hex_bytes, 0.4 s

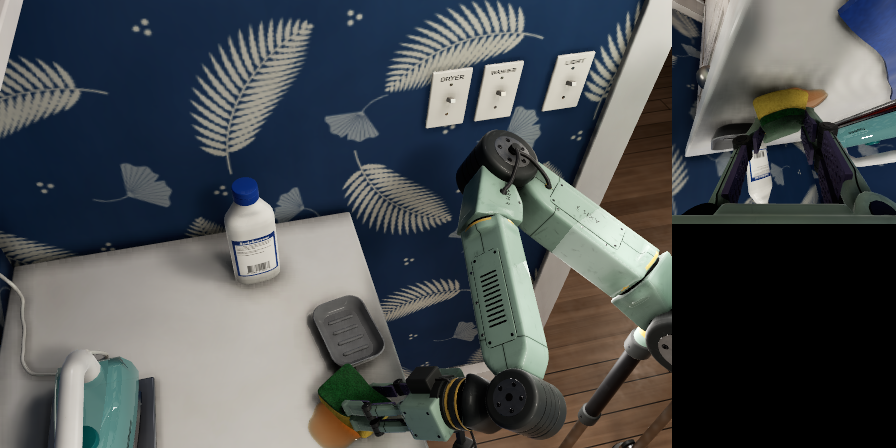R 47 807 399, -69 65 33, -58 -22 -78, 45. Camera 848, 0 73 68, 100 0 0

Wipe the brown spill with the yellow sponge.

85B7E884B800800800A36
